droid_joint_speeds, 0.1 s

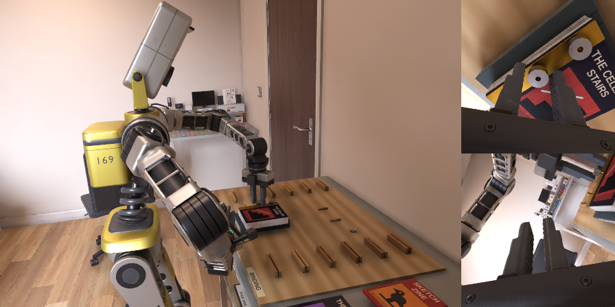R joints 59 68 -127 117 -137 -56 -129, 270 -113 148, 32 93 19, 57 -3 -82, 13. L joints 80 26 -98 100 -101 80 -65, 412 68 89, 0 0 -100, 64 -77 0, 29. Torso joints 466. Base. Camera 112 -1045 604, 17 95 -27, 98 -20 -5

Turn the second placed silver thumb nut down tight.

[0.00, 0.00, 0.00, 0.00, 0.00, 0.00, 0.00, 0.88, -0.11, 0.01, 0.14, 0.00, -0.08, 0.10, 2.06, 0.74, 0.000, 0.000, 0.000, 0.00]
